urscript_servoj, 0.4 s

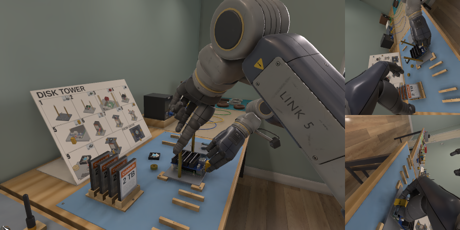R joints 28 7 -51 104 28 -62 -80, 462 -2 40, 60 0 -80, 1 100 1, 5, tips 16 31 124, 17 59 126, 7 45 63, -10 43 56, -22 42 51. L joints 56 46 -52 114 61 -89 -52, 482 201 208, 44 14 -89, -31 95 0, 82, tips 15 2 124, 24 -95 125, 6 -95 125, -10 -40 66, -21 -40 59. Torso joints 585. Base. Camera 339 552 362, 41 -87 -27, -90 -43 2
servoj([0.4921, 0.1157, -0.8938, 1.8083, 0.4965, -1.0822, -1.3992]) # right
rq_move(240) # right
set_thumb([0.016, 0.031, 0.124]) # right
set_index([0.017, 0.059, 0.126]) # right
set_middle([0.007, 0.045, 0.063]) # right
set_ring([-0.010, 0.043, 0.056]) # right
set_little([-0.022, 0.042, 0.051]) # right
servoj([0.9699, 0.7961, -0.9085, 1.9825, 1.0581, -1.5514, -0.9031]) # left
rq_move(37) # left
set_thumb([0.015, 0.002, 0.124]) # left
set_index([0.024, -0.095, 0.125]) # left
set_middle([0.006, -0.095, 0.125]) # left
set_ring([-0.010, -0.040, 0.066]) # left
set_little([-0.021, -0.040, 0.059]) # left
set_torso([0.585])
set_base([0.000, 0.000, 0.0000])

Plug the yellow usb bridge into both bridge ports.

servoj([0.4989, 0.2551, -0.9327, 1.6915, 0.6141, -1.0444, -1.4041]) # right
rq_move(255) # right
set_thumb([0.021, 0.071, 0.104]) # right
set_index([0.024, 0.020, 0.101]) # right
set_middle([0.007, 0.045, 0.064]) # right
set_little([-0.021, 0.041, 0.052]) # right
servoj([0.9660, 0.7947, -0.9114, 1.9676, 1.0547, -1.5439, -0.9111]) # left
set_ring([-0.010, -0.040, 0.065]) # left
set_little([-0.021, -0.040, 0.058]) # left
set_torso([0.587])
set_base([-0.001, 0.000, -0.0004])
